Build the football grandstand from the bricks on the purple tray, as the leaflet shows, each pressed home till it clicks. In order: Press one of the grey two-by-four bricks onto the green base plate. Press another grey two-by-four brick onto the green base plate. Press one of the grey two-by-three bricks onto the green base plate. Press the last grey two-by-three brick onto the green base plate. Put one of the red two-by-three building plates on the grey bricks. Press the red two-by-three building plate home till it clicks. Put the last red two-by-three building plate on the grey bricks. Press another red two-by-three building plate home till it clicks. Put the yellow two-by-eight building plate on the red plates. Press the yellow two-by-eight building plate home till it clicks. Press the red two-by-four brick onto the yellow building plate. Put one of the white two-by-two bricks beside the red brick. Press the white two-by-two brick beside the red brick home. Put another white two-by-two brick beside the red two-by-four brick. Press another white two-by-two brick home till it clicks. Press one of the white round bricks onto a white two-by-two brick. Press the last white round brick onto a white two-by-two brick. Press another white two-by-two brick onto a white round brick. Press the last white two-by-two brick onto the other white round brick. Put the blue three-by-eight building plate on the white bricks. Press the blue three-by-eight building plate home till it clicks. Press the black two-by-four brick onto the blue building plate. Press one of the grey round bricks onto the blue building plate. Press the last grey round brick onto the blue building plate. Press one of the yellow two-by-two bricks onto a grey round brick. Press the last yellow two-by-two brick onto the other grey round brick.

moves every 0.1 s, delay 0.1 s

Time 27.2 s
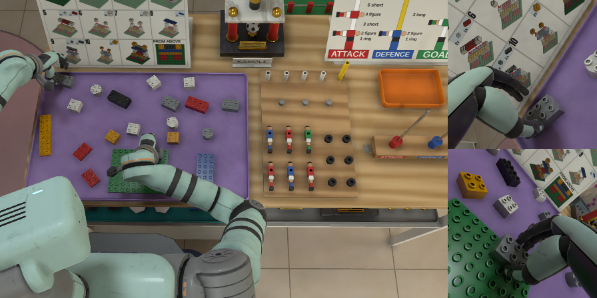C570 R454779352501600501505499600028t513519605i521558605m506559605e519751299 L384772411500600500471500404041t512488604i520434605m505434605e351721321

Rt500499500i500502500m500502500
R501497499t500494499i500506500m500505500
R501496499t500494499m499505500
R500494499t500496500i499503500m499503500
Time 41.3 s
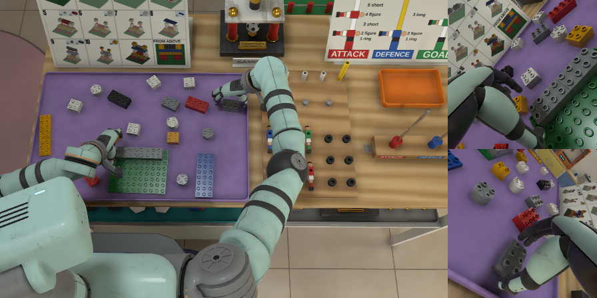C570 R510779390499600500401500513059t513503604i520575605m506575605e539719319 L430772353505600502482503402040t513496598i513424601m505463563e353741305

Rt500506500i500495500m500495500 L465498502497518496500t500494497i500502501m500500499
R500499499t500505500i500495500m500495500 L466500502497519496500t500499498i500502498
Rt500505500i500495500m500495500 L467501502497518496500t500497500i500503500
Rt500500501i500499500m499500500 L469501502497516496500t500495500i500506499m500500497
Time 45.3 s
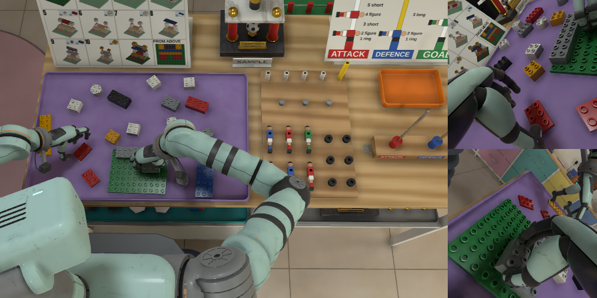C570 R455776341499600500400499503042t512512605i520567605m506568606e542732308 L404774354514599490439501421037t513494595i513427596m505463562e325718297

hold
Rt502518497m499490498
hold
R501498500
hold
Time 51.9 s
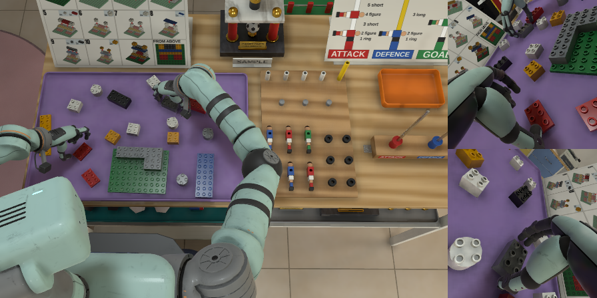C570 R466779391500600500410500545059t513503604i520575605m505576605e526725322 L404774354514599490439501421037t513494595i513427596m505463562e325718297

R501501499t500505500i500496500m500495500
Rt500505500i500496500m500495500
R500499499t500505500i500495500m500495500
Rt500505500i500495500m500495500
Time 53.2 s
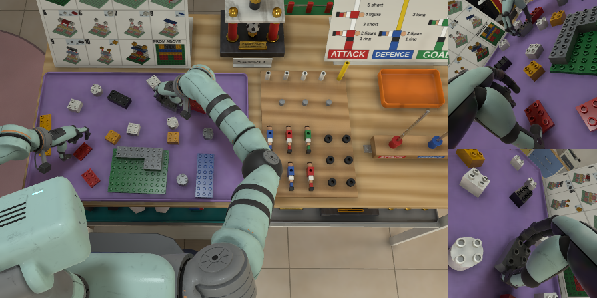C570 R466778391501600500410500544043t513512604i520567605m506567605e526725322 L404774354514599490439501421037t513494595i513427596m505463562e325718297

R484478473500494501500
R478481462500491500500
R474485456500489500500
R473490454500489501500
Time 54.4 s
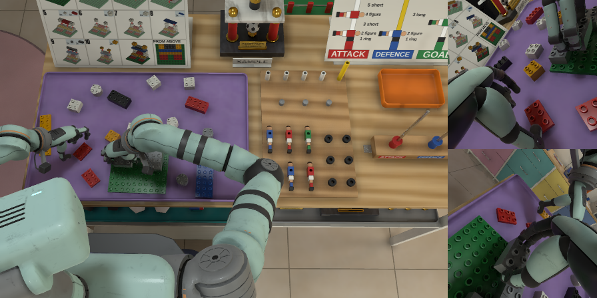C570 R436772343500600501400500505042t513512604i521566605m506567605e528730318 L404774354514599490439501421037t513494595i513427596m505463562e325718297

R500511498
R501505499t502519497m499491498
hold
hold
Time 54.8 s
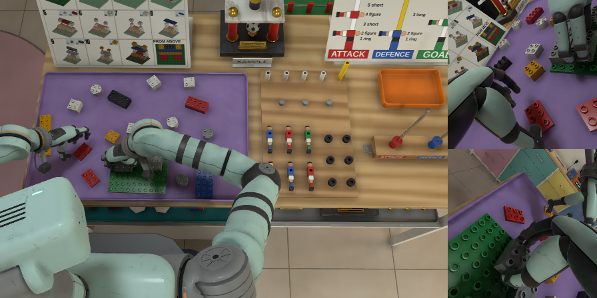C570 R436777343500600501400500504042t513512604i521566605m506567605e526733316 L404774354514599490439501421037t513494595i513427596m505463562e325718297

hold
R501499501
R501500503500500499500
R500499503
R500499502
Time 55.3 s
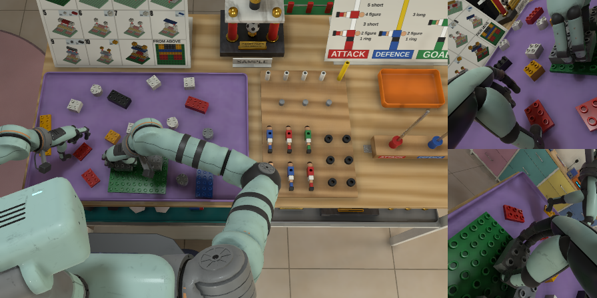C570 R436777344500600501400500504043t513512604i521567605m505567605e526732316 L404774354514599490439501421037t513494595i513427596m505463562e325718297

R501501501
R501502500
R501501499
R501502499
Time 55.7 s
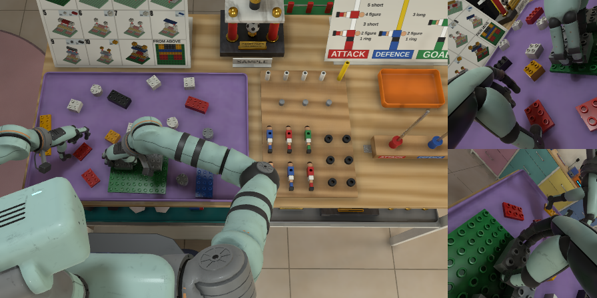C570 R435778344500600501400500504042t513512604i521567605m505567605e525732317 L404774354514599490439501421037t513494595i513427596m505463562e325718297

hold
hold
R501499499
R501497499
R501497499
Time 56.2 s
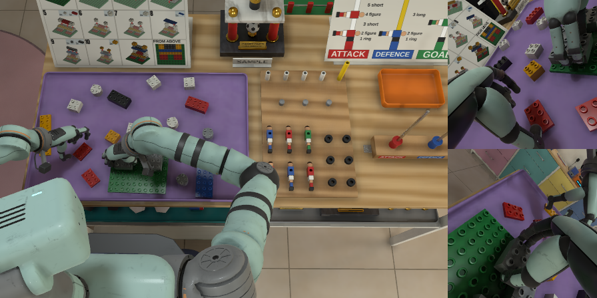C570 R435778344501600501400501504042t513512604i520566605m505567605e525732317 L404774354514599490439501421037t513494595i513427596m505463562e326718297

R501497499501500500500
R501499499 L501498499
R501500499
R501501499
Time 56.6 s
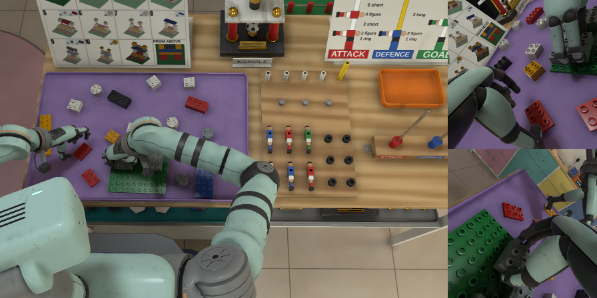C570 R436777344501600501400501504042t513512604i521566605m505567605e526732317 L404774354514599490439501421037t513494595i513427596m505463562e325718297

R501502499
hold
R501501499
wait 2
R501503499t503529493i498486498m500486497
R501504499t504538487i498481496m499481495
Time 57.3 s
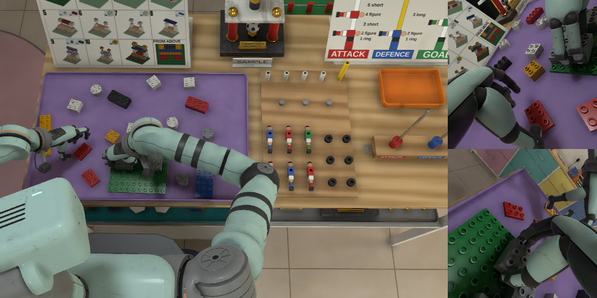C570 R436778344501600502400501504042t513512604i520566605m505567605e526732316 L404774354514599490439501421037t513494595i513427596m505463562e326718297

R501505499t504539486i498481496
R501507499t504540486i498480496m499481494
R501508499
R500508500m500480494
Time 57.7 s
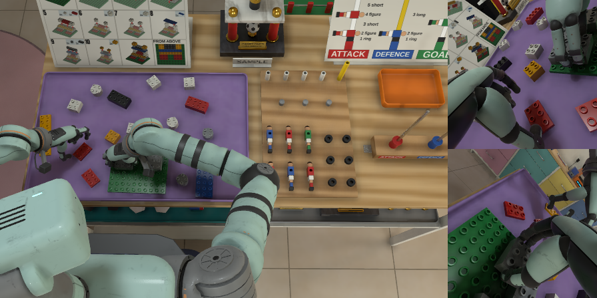C570 R436779344500600502400500503041t513512604i520566605m505566605e525733316 L404774354514599490439501421037t513494595i513427596m505463562e326718297

hold
R501506499
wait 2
R501502499
R501499499t502531491i499485497m499485496
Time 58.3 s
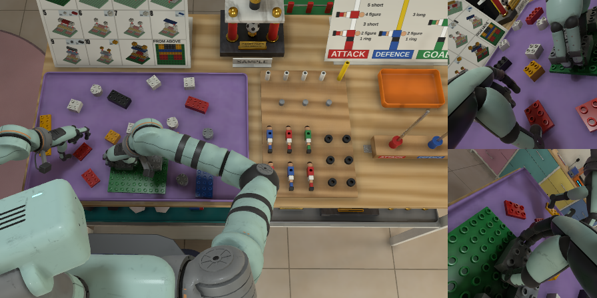C570 R436779344500600502400500504041t513512604i520566605m506566605e525733316 L404774354514599490439501421037t513494595i513427596m505463562e326718297

R500498499501500500500t501511499i500495500m500495499
R500498499t500499500i500501500m500500499
Rt500499500m500501500
R501498499t500499500i500502500m500502500
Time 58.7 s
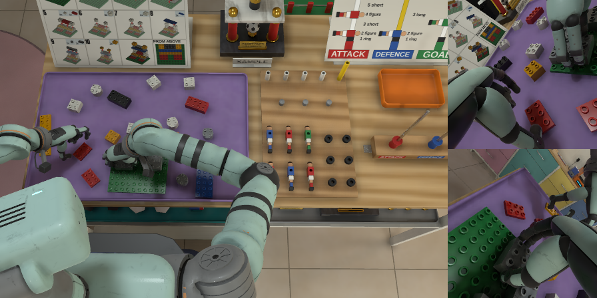C570 R435779344501600502400501504044t513510605i520567605m506567605e526733316 L404774354514599490439501421037t513494595i513427596m505463562e326718297

R501497499t500499500i500502500m500502500
Rt500494499i500506500m500505500
R501496499t500493499i500507500m500507500
R501494499t500496500i500504500m499504500
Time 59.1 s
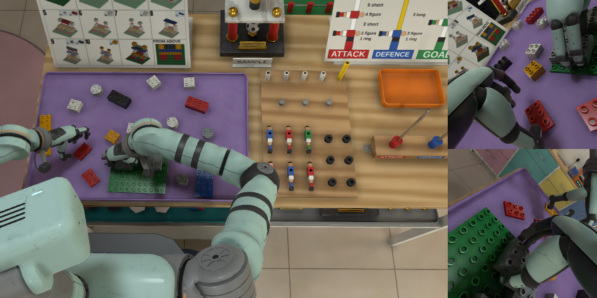C570 R436778344501600502400501504049t513508605i520570605m506570605e526733316 L404774354514599490439501421037t513494595i513427596m505463562e326718297

R500489499t499500500
R500485499i500499500
R501489499t500502500
Re499502499
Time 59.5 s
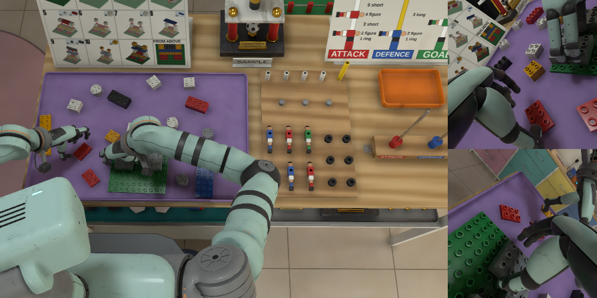C570 R435774344501600502400501504057t513504604i520574605m505574605e526731318 L404774354514599490439501421037t513494595i513427596m505463562e326718297

hold
hold
hold
Rt500498500i499502500m500495499
Rt500494501i497507501m499479491
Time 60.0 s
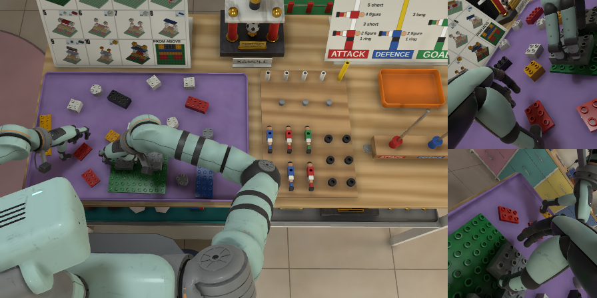C570 R436773344501600502400501504056t513505604i520573605m505574605e526731317 L404774354514599490439501421037t513494595i513427596m505463562e326718297

Rt500488500i495513499m499468476
Rt500487499i494513498m500470465
Rt500490499m501483468
hold
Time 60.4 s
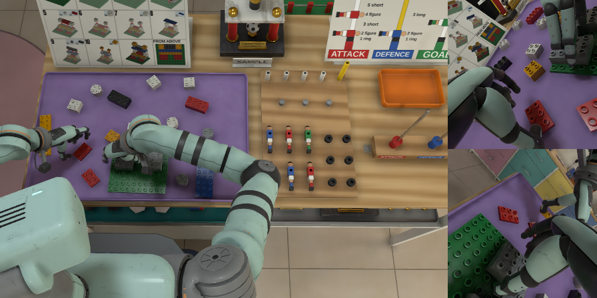C570 R436773344501600502400501504057t513495604i516585605m504542583e526731317 L404774354514599490439501421037t513494595i513427596m505463562e326718297

hold
Rm500500497
R501498499t500502501i499497501 L500500499
R504494499500502500500t500507501i499492501m500500499 L500505499500501501500
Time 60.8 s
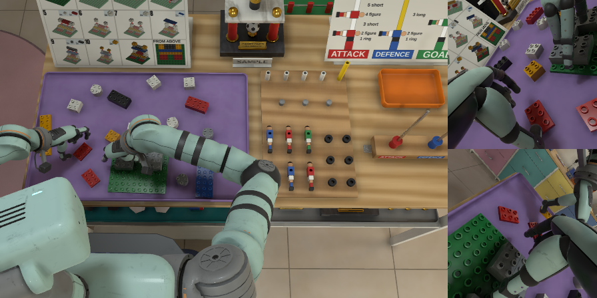C570 R436773344501600502400501504061t513490603i513589604m505537564e526731317 L404774354514599490439501421037t513494595i513427596m505463562e326718297

R509490500500504500500t500510498i499489497 L500511500
R518488502500508500500t500512494i500488492 L500516500
R527487503499513500500i500495494 L500518499
R533487503499516500500i500497494 L500515499
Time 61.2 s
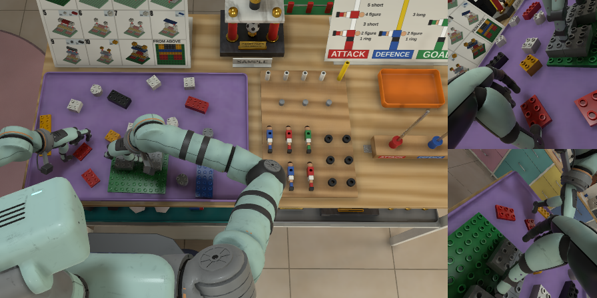C570 R440770345501600502401501511046t512498602i512576602m505537563e530729317 L404779354513599490438500421037t513494595i513427596m505463562e327721297

R535488504500517500500t497498492 L501509499t500498498i500503497
R536490504500517500500 L501504499t500495496i500505496
R536491504499517500500t499497493i500499499
R536491504499517500500t499499502i500496499m500500499 Lt500495497i500504498
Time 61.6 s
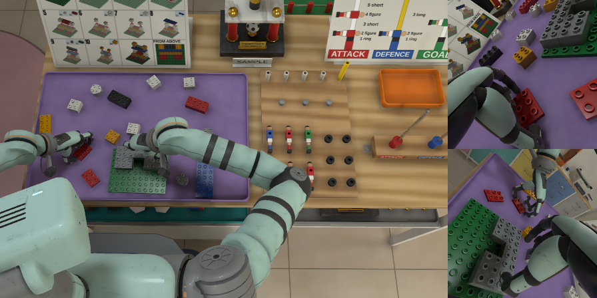C570 R455765347501600502407500536035t513507599i512573596m505537563e544726311 L404784354513599490438500421034t513493593i513430593m505463562e328723296

R535491505500517500500t500497501i500500499m500499500 Lt500496499i500504500
R535492504500517500500t500500497i500501500m500499500 Li500505500
R535492504500517500500m500500501 Li500502500
R535492504500517500500m500501500e519493481 Lt500495500i500503499m500500498
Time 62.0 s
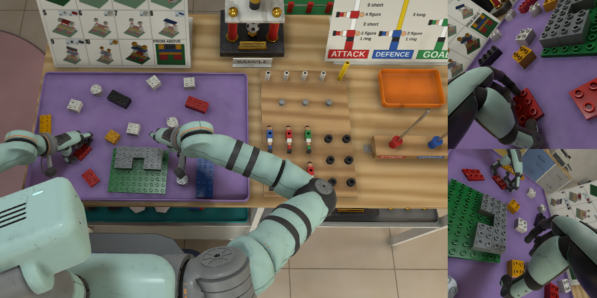C570 R471762349501600501420500559037t513505598i512572595m505536562e555722303 L404784355513599490438500421028t513489591i513433592m505463562e328724296

R535493504499517500500 Lm500500497
R535493504500517500500 Lt501494499i501504499
R535493505500518500500 Lm500500497
R535494504500518500500
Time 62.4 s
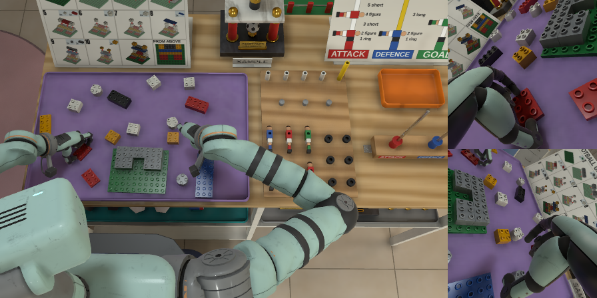C570 R487759351500600500438500579037t513506595i512573596m505537562e564718294 L404784354513599490438500421027t513488591i513434591m505463560e328724296

R535494504500517500500 Li500505499m500500497
R533493504500516500500
R529494504500514499500
R521496502500510499500 Lm500500498
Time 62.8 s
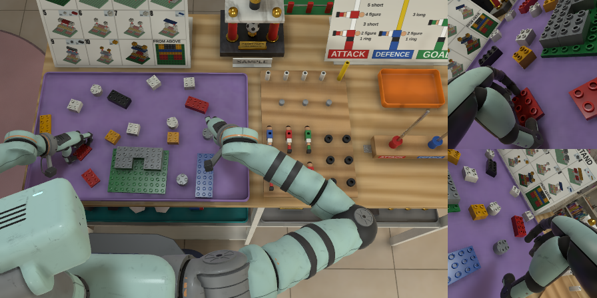C570 R502756353499600500461500592037t513506595i512573596m505537562e571712287 L404784354513599490438500421027t513488591i513433591m505463557e328724296

R513497501500506500500
R506498500500503500500
Lm500499498
hold
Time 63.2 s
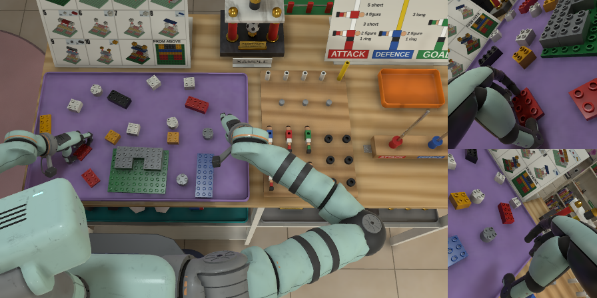C570 R509755354499600500472500596037t513506595i512573596m505537562e573709284 L404784354513599490438500421027t513488591i513433591m505463555e328724296

hold
hold
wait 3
L500495499
L501490499
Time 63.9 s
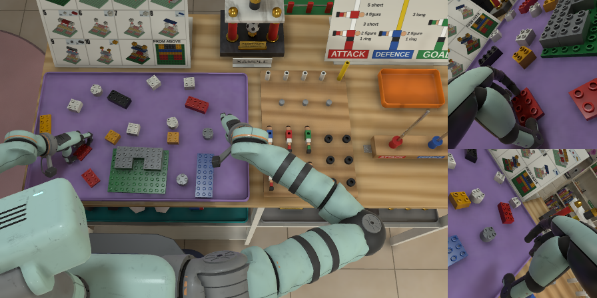C570 R509755354500600500472500596037t513506595i512573596m505537562e572709284 L404784354513599490438500421027t514488591i513433592m505462553e328724296

L504485497500503501500
L509482494501507501500
L514482491502512501500
L518484488503516502500
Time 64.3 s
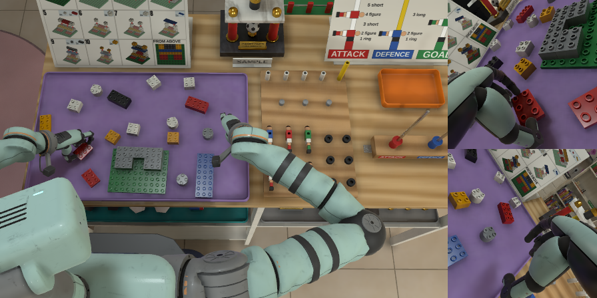C570 R509755354500600500472500596037t513506595i512573596m505537562e573709284 L406779353511599490434500425027t514487591i513433592m505462553e327721298

L521487487503518503500
L522489487503518503500
L521491487503518502500
L521492486503519501500
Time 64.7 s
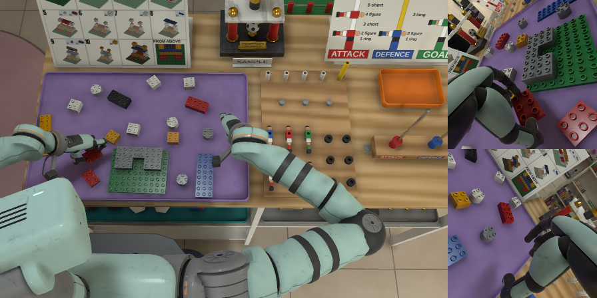C570 R509755354500600500472500596037t513506595i512573596m505537562e572709284 L414773348505600493417500444027t514487591i513433592m505462553e330718303

L521493486503519501500
L521495486504518501500
L521496486504518501500t499495499m500500499
L521498486504518501500
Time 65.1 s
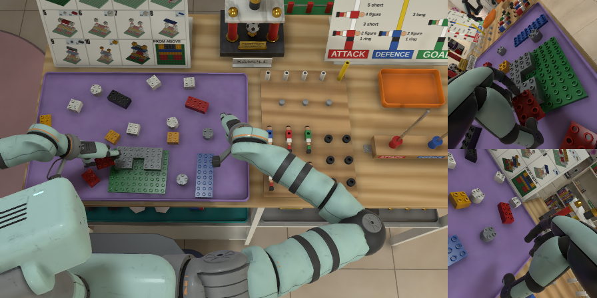C570 R509755354500600500472500596037t513506595i512573596m505537562e572709284 L424771343501600498405500470027t514487591i513433592m505462553e335718309

L520500486504518500500
L519503487503517500500
L515508489502513500500
L510512492502509500500
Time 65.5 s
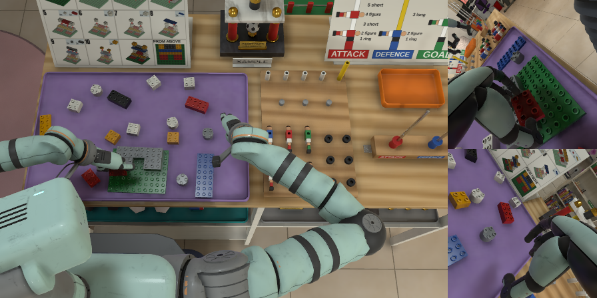C570 R509755354500600500472500596037t513506595i512573596m505537562e573709284 L433772337500600503400500498027t513487591i513433592m505462552e341720314

L505512496502505500500
L501510498
L499505499
hold
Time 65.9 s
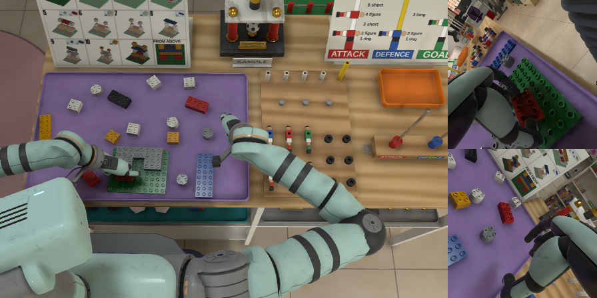C570 R509755354500600500472500596037t513506595i512573596m505537562e573709284 L436778335500600506400500507027t513487591i513433592m505462552e344724314

hold
L500499499
hold
L498500501499499498500
L496501503499498497500
L496502502
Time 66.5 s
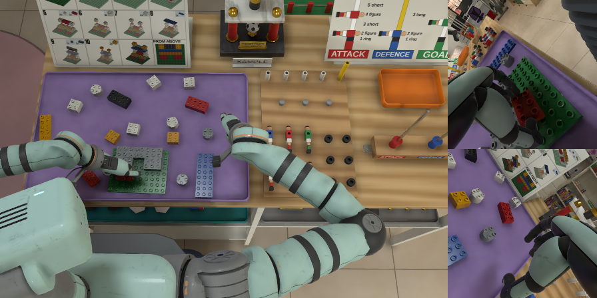C570 R509755354500600500472500596037t513506595i512573596m505537562e573709284 L436778335502600505400501506027t513487591i513433592m505462552e344724314

L497502501500499499500
L499502500
L500502499
L500502499
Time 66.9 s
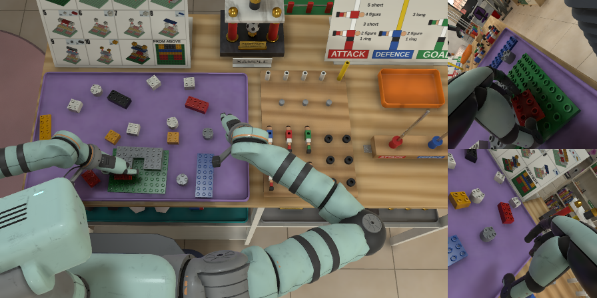C570 R509755354500600500472500596037t513506595i512573596m505537562e573709284 L435780336504600505400503504027t513487591i513433592m505462552e343725312

L499502499
L499502499
L500503499
L500503499
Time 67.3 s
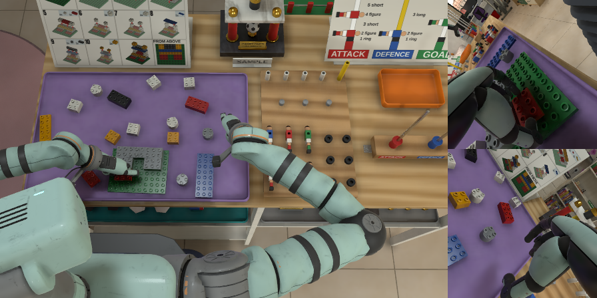C570 R509755354500600500472500596037t513506595i512573596m505537562e573709284 L435781336503600505400503504027t513487591i513433592m505462552e343726312

L499502499
hold
hold
L500499499
L500497499
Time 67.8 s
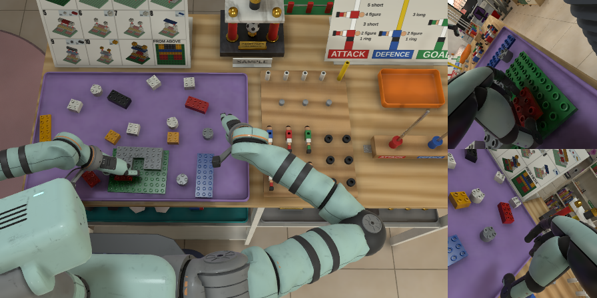C570 R509755354500600500472500596037t513506595i512573596m505537562e572709284 L435782336504600505400503504027t513487590i513433591m505462552e343726312

L499497499
L498498499500501499500
L499499499t501496499i501503499m500500501
L500500499500500500500
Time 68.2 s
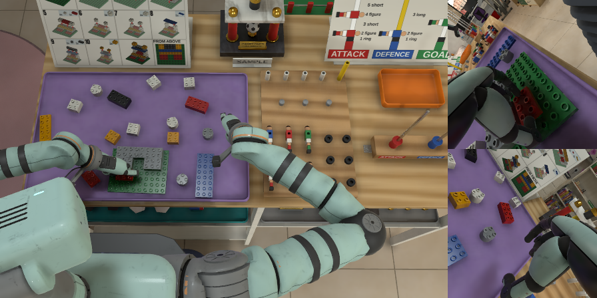C570 R509755354500600500472500596037t513506595i512573596m505537562e573709284 L435781336504600505400503504023t513485590i513436591m505462552e343726312

L500502499
L499503500i500504500
L499503499
Lm500500499
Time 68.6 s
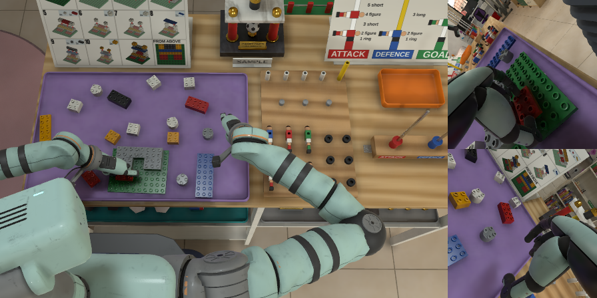C570 R509755354500600500472500596037t513506595i512573596m505537562e572709284 L435781337504600505400504505023t513485590i514436590m505462553e343726312

hold
hold
L500499499500500500500
L500497499
L498497499500499500500
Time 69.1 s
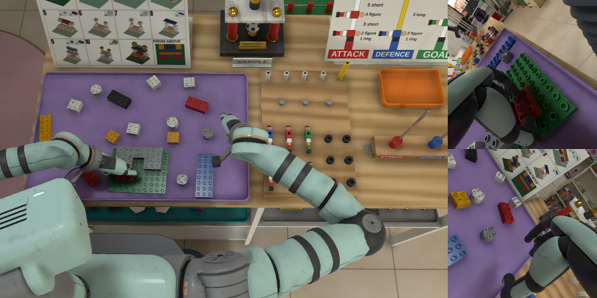C570 R509756354500600500472500596037t513506595i512573596m505537562e572709284 L435781336505600505400504505023t513485590i514437591m505462552e343726312

L497497500500498500500
L497499499t501495500i501505499
L498501499
L500502499
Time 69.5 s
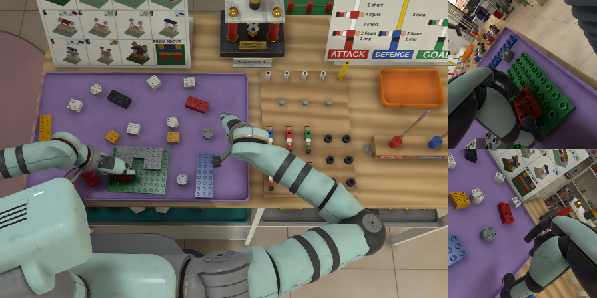C570 R509755354500600500472500596037t513506595i512573596m505537562e573709284 L434781337504600504400504503022t513484591i514437591m505462552e342726311

L500502499
L500502499
hold
L499502499500500500500
hold
L500501499t500494499
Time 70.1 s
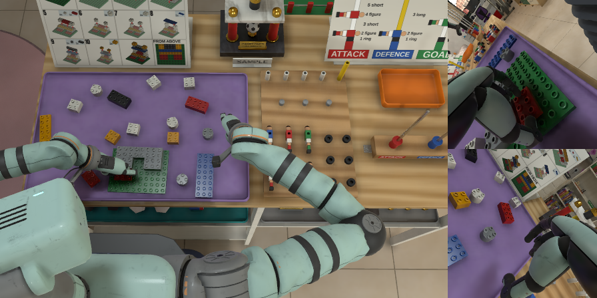C570 R509755354500600500472500596037t513506595i512573596m505537562e572709284 L434781337505600504400505503023t514485591i514437591m505462552e342726311

L500499499500500500500t501498505i500500506m500500502
L500497499t501506512i499490513m500502506
L500497499t500516513i499485513m500500507
Lt498518509i499482509m500499506
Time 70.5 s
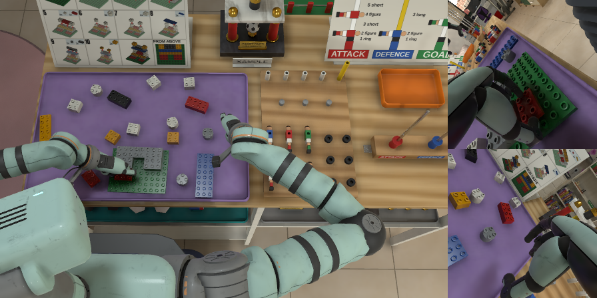C570 R509755354500600500472500596037t513506595i512573596m505537562e572709284 L434780337505600504400505503026t514487599i513433600m505464556e342725311

L499501499t501520503i500489502m500500505
L497502500t501520499i500496500
L496498501t500522497
L496493500t500523496
